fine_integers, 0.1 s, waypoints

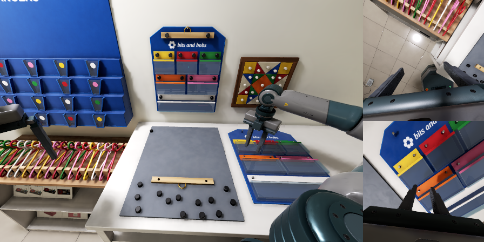R 350 -618 870, 0 -1 -100, -99 -15 0, 42. L 608 156 1018, 0 0 -100, 0 -100 0, 128. Base. Head -35 33. Camera 127 -53 1345, 69 -48 -55, -57 -82 0
35016,-61810,86997,23732,-20455,137,4170,60782,15571,101819,-31397,-22,31,12800,0,0,0,-6112,5748

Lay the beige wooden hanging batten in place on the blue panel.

36512,-55563,86965,27621,-15002,-8,4170,60809,15656,101791,-31410,-21,14,12800,3,20,12,-6091,5763
